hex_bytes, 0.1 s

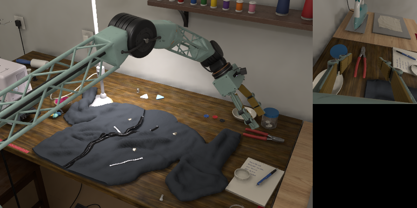R 415 873 1270, 60 74 -30, -45 0 -89, 100. Camera 1736, -1 53 85, 100 1 0

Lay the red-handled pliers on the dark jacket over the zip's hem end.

7B67D98D8800800800953
